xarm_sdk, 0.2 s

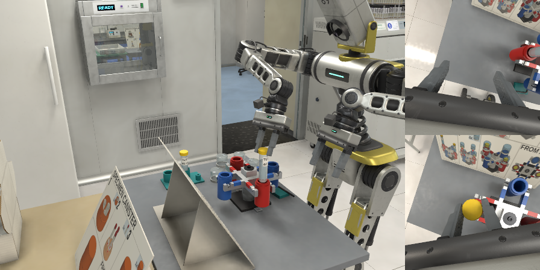R 463 90 237, 43 23 -87, 48 -88 0, 33. L 363 262 232, 42 2 -91, 6 -100 1, 80. Base. Camera 1055 1025 722, -35 -86 -36, -92 39 -3
right.set_servo_cartesian([462.7, 90.3, 236.9, 179.9, -29.1, 28.9])
right.set_gripper_position(253)
left.set_servo_cartesian([363.3, 262.3, 232.4, 179.6, -24.9, 3.5])
left.set_gripper_position(621)
base.move(0.0, 0.0, 0.0)

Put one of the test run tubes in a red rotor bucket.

right.set_servo_cartesian([462.7, 90.3, 216.9, 180.0, -29.2, 28.8])
right.set_gripper_position(178)
left.set_servo_cartesian([363.6, 262.5, 232.3, 179.7, -24.9, 3.5])
